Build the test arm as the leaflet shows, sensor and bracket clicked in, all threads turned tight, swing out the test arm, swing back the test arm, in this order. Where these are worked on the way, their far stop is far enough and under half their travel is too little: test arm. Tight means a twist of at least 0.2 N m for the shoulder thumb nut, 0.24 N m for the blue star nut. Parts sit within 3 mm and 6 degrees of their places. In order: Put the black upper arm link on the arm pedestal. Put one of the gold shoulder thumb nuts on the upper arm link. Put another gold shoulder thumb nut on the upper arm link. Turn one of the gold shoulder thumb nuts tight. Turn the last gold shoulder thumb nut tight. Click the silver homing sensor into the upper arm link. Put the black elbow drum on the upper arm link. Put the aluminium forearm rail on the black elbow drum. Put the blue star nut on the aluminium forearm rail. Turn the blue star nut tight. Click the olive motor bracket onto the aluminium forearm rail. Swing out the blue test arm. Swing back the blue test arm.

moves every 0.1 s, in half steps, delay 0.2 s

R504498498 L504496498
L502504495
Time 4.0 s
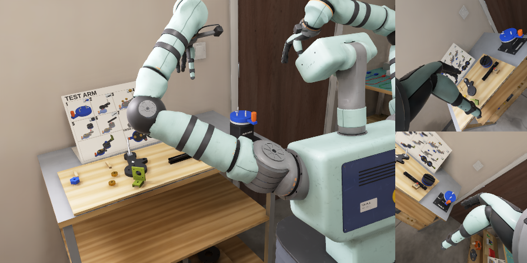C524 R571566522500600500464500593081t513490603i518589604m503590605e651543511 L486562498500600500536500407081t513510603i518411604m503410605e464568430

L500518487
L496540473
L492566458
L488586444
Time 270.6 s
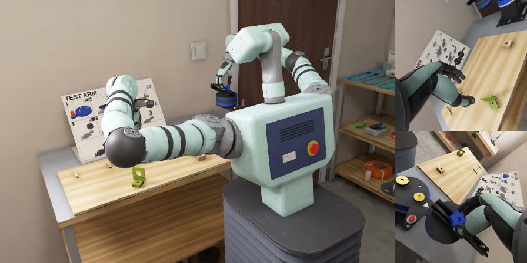C524 R525614628518598506407519469022t506522603i520557605m503556605e601586606 L439614513500600500508500400042t513488605i520434605m505433605e452583418

Rt510503500i498496499
R504496498500502500500t509502500i498497499m500501500
Rt508502500i498498499
R502496499t504501500i499498500 L502502499500502500500t500493500i500505500m500505500
Rt499501500i500499500m500499500 L502512499500504500500
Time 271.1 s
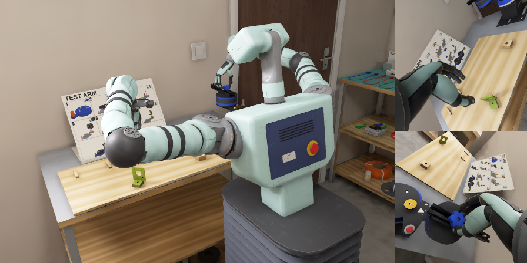C524 R525614628518598504405519476025t507520604i519558605m503558605e603586606 L439614513500600500508500400042t513488605i520434605m505433605e452583418

Rt499500500i501500500m500500501 L498530501500510500500t500493500i500505500m500505500
Rt500499500i500501500m500501500 L495552504500518500500t500498500i500501500m500501500
R502496499t501498500i500502500m500503500 L494574507500524500500t500494498i499503499m500503499
R502494499t501497500i500502500m500503500 L493592508500528500500t500499500i500502500m500502500
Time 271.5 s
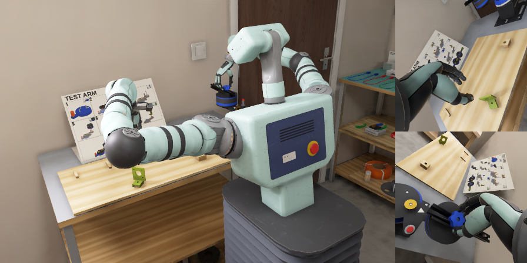C524 R525614628518598504405519476027t505519604i520559606m503558606e603586606 L439619513500600500502500400030t513481605i520439605m505439605e451584418

R504484498t503492500i499508500m500508500 L493594508500530500500t500495499i500502500m500502500e470510525
R505472498500498500500t505493501i499508500m500508500 L494582507501526502500t501491498i500504499m500504499
R509464496500486500500i498505500 L497560503501520502500t500502500i500501500m500501500
R518460492501472502500t504498500m500502500 L498536501501512502500
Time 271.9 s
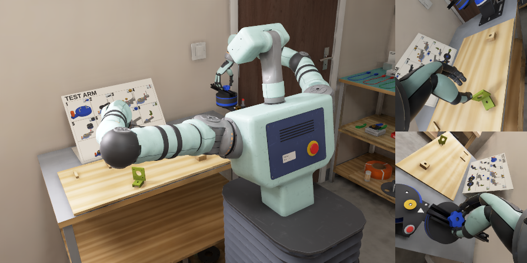C524 R525611628518598504405519476041t509513604i519566606m503565605e603584605 L437641515501600500479500402021t513475604i520442605m505441605e446585423

R529464487499456503500 L500518500501506502500
R539472484499436503500
R545480484498424501500 Lt500501500
R550484484498418501500
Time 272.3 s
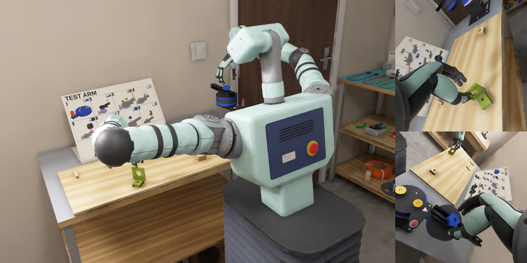C524 R529605626515598509414517452045t512511604i518568606m503568606e603580604 L436647516500600501473501404025t513480604i520442605m505442605e444585425

R549486482496416502500
R549486482496414502500
R551488481497414499500
R551488481497416497500
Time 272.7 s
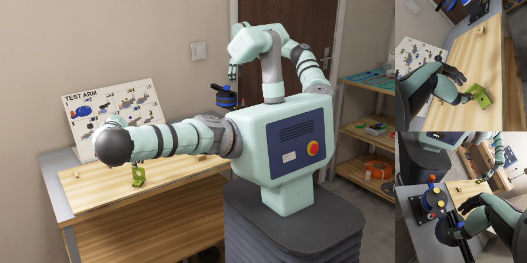C524 R539602623506599514458515410045t512511604i518568606m503568606e603574602 L436647516500600501473500404026t513480604i520442605m505442605e444585425

R549486482497416497500
R549486482497414497500e491428460
R549488482497414497500e493420451
R551486481497416497500e497428451
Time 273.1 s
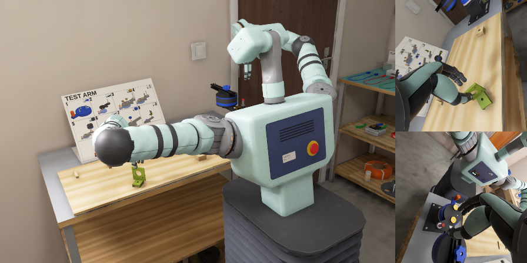C524 R549599619497599513521513403045t512511604i518568606m503568606e603562596 L436647516500600500473500404026t513480604i520442605m505442605e444585425

R551486481498416496500
R550488484498414496500
R551486486499414494500
R550486484499414494500
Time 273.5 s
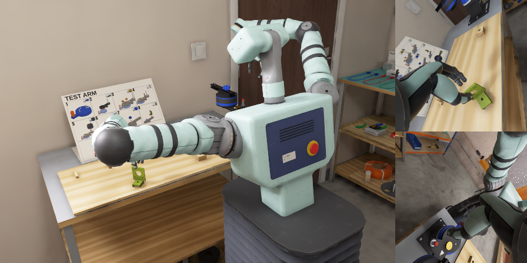C524 R560597615491599506580511441045t512511604i518568606m503568606e605549586 L436647516500600501473501404026t513480604i520442605m505442605e444585425

R550486484500414496500e549480469
R550486484500416496500e560490473
R550488484500416496500e568500476
R547488483502416495500e581518485
